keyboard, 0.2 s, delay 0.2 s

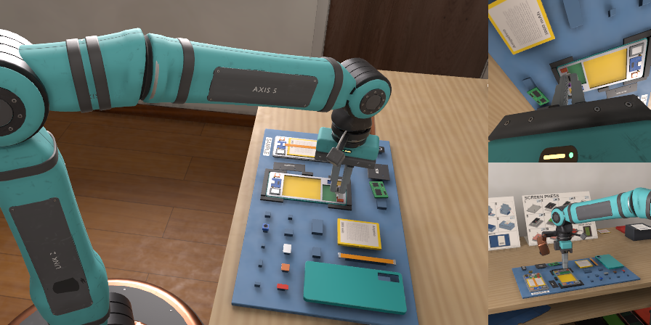R 203 624 686, -1 100 0, -97 -1 24, 8. Camera 666, 1 64 77, 100 -2 0

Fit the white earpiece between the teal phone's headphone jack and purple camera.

> x1
